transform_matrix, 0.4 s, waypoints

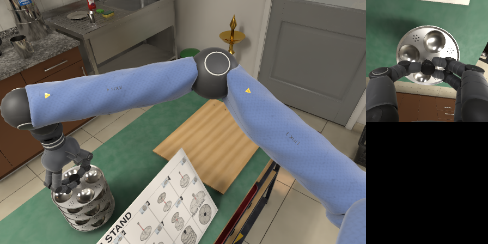R 783 267 211, 0 -1 -100, -37 93 -1, 19, tips 0 -22 158, 15 19 160, -15 20 160. Base. Camera 175 240 894, 62 -40 -68, -58 -81 -4
matrix: -0.928 -0.371 -0.001 0.783 -0.371 0.928 -0.006 0.267 0.003 -0.005 -1.000 0.211; gripper: 0.019; thumb: 0.000 -0.022 0.158; index: 0.015 0.019 0.160; middle: -0.015 0.020 0.160
base: 0.000 0.000 0.000

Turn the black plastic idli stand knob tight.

matrix: -0.922 0.387 -0.005 0.783 0.387 0.922 -0.004 0.267 0.003 -0.006 -1.000 0.212; gripper: 0.004; thumb: 0.000 -0.009 0.151; index: 0.015 0.008 0.155; middle: -0.015 0.009 0.155
